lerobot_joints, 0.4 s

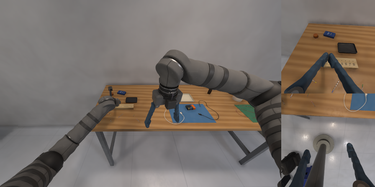R joints 92 36 -74 122 -126 131 -150, 399 -115 272, 0 0 -100, 17 -99 0, 124. L joints 41 21 -41 88 29 -76 55, 755 161 102, 81 -1 -58, -9 -99 -11, 0. Camera 107 -4 642, 80 -4 -59, -5 -100 0
{"right_j1.pos": 92.2, "right_j2.pos": 36.4, "right_j3.pos": -73.9, "right_j4.pos": 121.8, "right_j5.pos": -126.5, "right_j6.pos": 130.6, "right_j7.pos": -149.9, "right_grip.pos": 100, "left_j1.pos": 41.5, "left_j2.pos": 21.1, "left_j3.pos": -41.4, "left_j4.pos": 88.4, "left_j5.pos": 29.3, "left_j6.pos": -76.0, "left_j7.pos": 55.0, "left_grip.pos": 0}

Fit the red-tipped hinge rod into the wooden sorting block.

{"right_j1.pos": 92.2, "right_j2.pos": 36.4, "right_j3.pos": -73.9, "right_j4.pos": 121.8, "right_j5.pos": -126.4, "right_j6.pos": 130.6, "right_j7.pos": -149.9, "right_grip.pos": 100, "left_j1.pos": 42.4, "left_j2.pos": 20.1, "left_j3.pos": -39.2, "left_j4.pos": 84.6, "left_j5.pos": 31.8, "left_j6.pos": -73.7, "left_j7.pos": 56.3, "left_grip.pos": 0}
